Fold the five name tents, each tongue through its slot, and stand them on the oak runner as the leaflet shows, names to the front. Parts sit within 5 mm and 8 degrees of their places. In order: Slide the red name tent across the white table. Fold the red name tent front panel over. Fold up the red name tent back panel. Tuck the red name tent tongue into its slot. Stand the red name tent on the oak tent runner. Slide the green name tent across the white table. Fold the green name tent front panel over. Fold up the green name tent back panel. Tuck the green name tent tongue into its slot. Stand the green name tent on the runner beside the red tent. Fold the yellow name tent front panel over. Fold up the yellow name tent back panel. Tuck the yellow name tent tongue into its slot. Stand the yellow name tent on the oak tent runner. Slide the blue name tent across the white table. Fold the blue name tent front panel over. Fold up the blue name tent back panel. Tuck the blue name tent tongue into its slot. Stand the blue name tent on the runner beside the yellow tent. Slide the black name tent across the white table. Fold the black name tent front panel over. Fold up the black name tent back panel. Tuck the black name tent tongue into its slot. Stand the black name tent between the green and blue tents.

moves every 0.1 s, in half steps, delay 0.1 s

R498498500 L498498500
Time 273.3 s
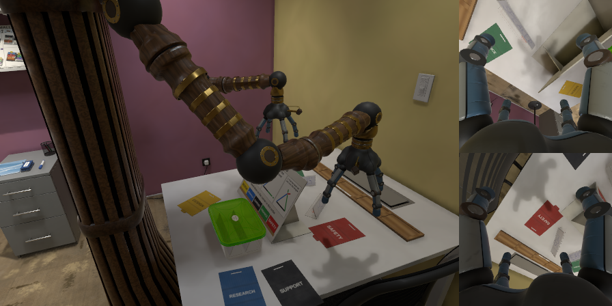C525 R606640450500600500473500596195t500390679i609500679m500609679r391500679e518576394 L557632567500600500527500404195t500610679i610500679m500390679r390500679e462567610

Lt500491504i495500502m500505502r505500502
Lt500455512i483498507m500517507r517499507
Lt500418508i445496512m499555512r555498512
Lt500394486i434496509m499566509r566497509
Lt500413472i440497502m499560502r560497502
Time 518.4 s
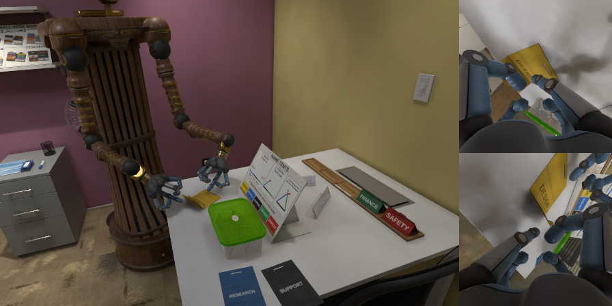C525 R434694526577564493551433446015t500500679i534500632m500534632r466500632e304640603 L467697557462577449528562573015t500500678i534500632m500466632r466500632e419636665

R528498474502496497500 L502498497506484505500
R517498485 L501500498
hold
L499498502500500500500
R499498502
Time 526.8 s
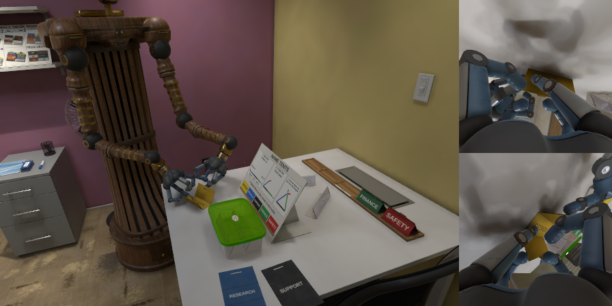C525 R442702547566571474549434444021t500493682i534500632m500534632r466500632e301640606 L460697561446573458577563510014t500500679i534500632m500466632r466500632e424634662

R500488497t500505498 L503498500506482505500
R501488496t500507497 L501498498508484506500
R498488499t500506497 L501500498508484506500
R482492506501498498500 L501500498506482505500
R465494516502496497500t500501499 L501498498506482505500
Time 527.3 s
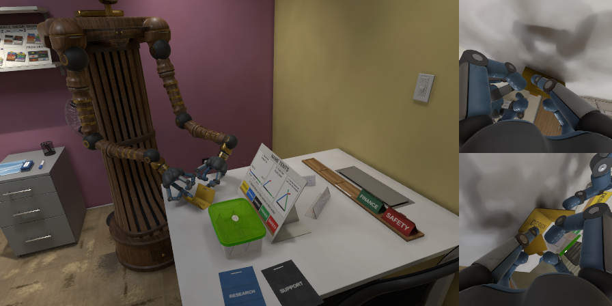C525 R442699546566571474549434443015t500499679i534500632m500534632r466500632e299640607 L462697560449573454570566527014t500500679i534500632m500466632r466500632e422635664

R457494519501494496500e454496507 L501498498508484506500
R456494517501494496500 L501498496506484505500
R462492503502494497500 L502498494506482505500
R467490487502494497500 L502498497508482506500
R469490481504494495500 L504500498508484506500
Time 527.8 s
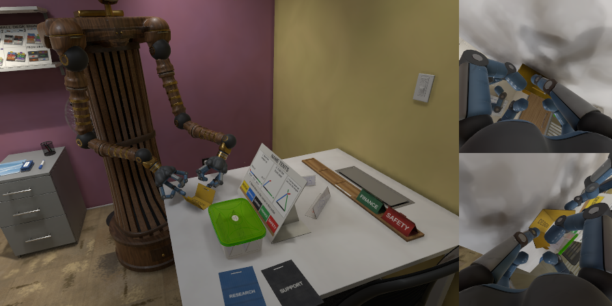C525 R431697549569569479550433445015t500500679i534500632m500534632r466500632e288638609 L463697559453574451560567543014t500500679i534500632m500466632r466500632e420636665

R473490479504494495500 L502500497506484505500
R480490471502494497500 L502498497506482505500
R487490462502494497500 L502498497506482505500
R492492458502494497500 L504498498506482505500
R495494458502494497500 L504498498508482506500
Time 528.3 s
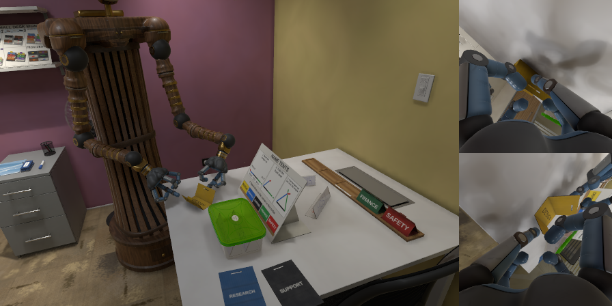C525 R426695541573567485551433446015t500500679i534500632m500534632r466500632e288638607 L464697558457575449548567557014t500500679i534500632m500466632r466500632e419636666

R508494458502494497500 L502498497508484506500
R519496459502494497500 L502498497506484505500
R525496459502494497500 L502498497506482505500
R524498460502494497500 L502498497506482505500
R527498465502494497500 L502498497506484505500
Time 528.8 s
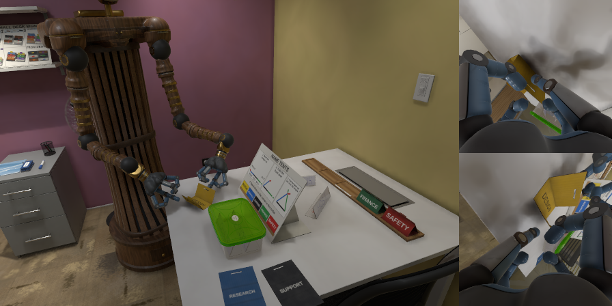C525 R430694529576565491552433447015t500500679i534500632m500534632r466500632e299640603 L466697557462576448534564569014t500500679i534500632m500466632r466500632e417637666

R529498472502496497500 L502500497506484505500
R520498485501498498500
L499498502502498501500
hold
R497496500500500500500
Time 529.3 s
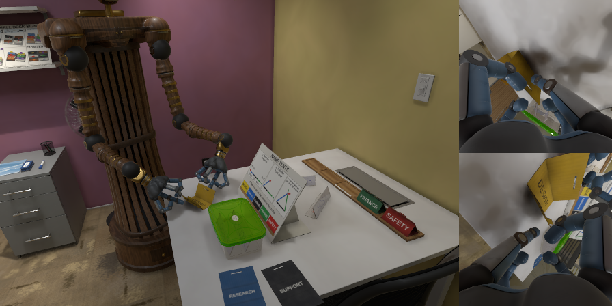C525 R435694524577564495552433448015t500500679i534500632m500534632r466500632e305640600 L466697556464577447525562574014t500500679i534500632m500466632r466500632e417637666

R499498502
hold
hold
hold
R499500502
hold
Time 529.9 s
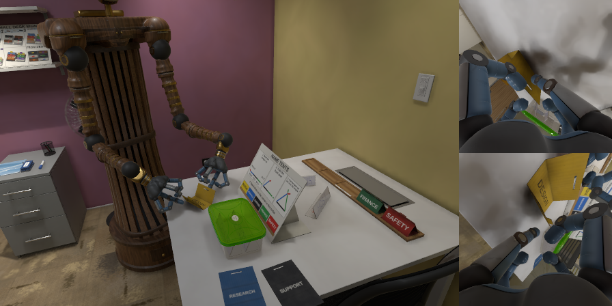C525 R435694524577564495552433448015t500500679i534500632m500534632r466500632e306640600 L466697556464577448526562574014t500500679i534500632m500466632r466500632e417637666

L500498503
hold
L499498502
R507498495 L498498499502496501500
R521498483501496498500 L500498497505488504500
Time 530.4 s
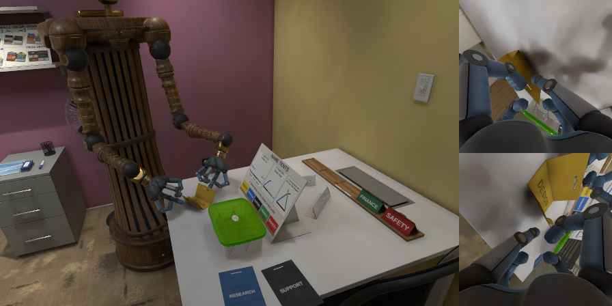C525 R435694524577564495552433448015t500500679i534500632m500534632r466500632e306640600 L466697556464577447524562575014t500500679i534500632m500466632r466500632e417637666

R523498480502494497500 L502498497505488504500
L501500498502494501500
hold
R498498503
R499498502
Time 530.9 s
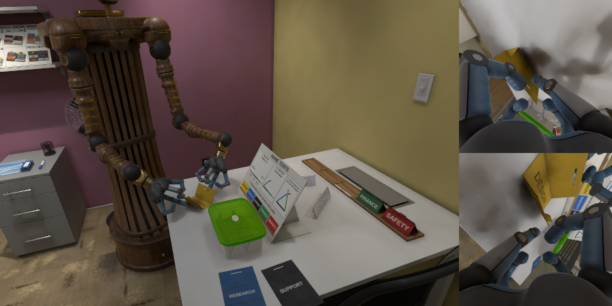C525 R438694521578563498553433448015t500500679i534500632m500534632r466500632e311640598 L467697555466578447519561577014t500500679i534500632m500466632r466500632e417637666

L499498502
hold
R498498499
hold
hold
hold
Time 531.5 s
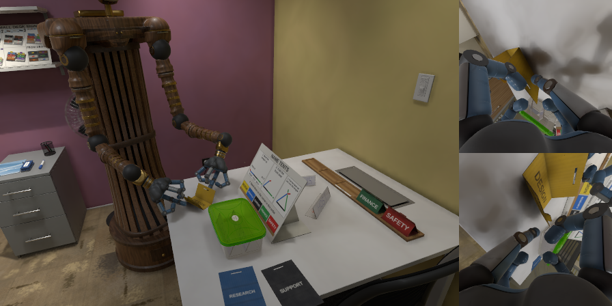C525 R438694521578563498553433448015t500500679i534500632m500534632r466500632e312640598 L467697555466578447519561577014t500500679i534500632m500466632r466500632e417637666

R505500504489474501500 L497498500502490504500
R509502507476446501500 L498496499505480509500
R511500506473436502500 L498498499507476508500
R511502506472430500500 L496496499508474509500
R511500509467422500500 L494494498507472511500
